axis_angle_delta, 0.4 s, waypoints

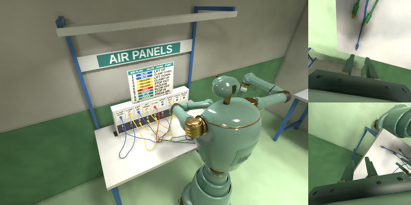R 323 -495 279, 15 14 -98, -64 77 1, 31. L 312 -199 143, 3 -44 -90, 100 7 0, 32. Base. Camera -475 743 1079, 76 -34 -55, -43 -90 -4

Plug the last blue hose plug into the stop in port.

right position: 0.0 -0.3 -0.2; rotation: 1.00 -0.09 0.04 0.2
left position: 0.0 -0.3 -0.1; rotation: 1.00 -0.08 0.05 0.2
base: -0.5 -5.3 -0.4
